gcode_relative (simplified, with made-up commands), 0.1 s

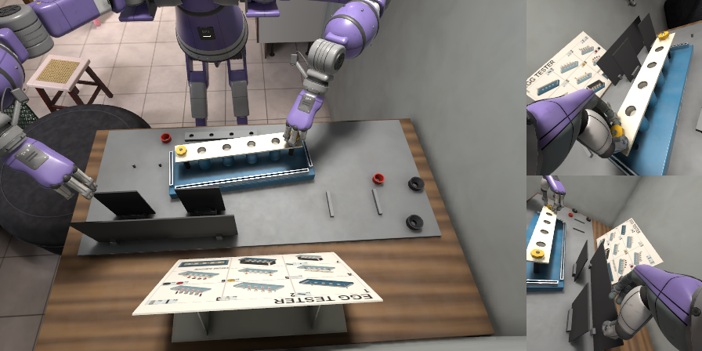R 650 -242 233, 0 0 -100, 53 85 0, 38, tips 15 20 124, 24 73 126, 6 74 125, -10 40 66. L 467 258 139, 0 1 -100, -86 52 1, 18, tips 24 -32 123, 24 -66 125, 5 -63 124, -10 -40 61. Base. Camera 965 132 797, -49 4 -87, 6 100 1

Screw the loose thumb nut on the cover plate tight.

T1 G91 G1 X0.0 Y0.0 Z0.0 A0.0 B0.0 C0.0 S38.6
T2 G91 G1 X0.3 Y0.0 Z0.5 A-0.1 B0.0 C-1.1 S2.7
T2 M100 (thumb) -1.0 0.2 0.0
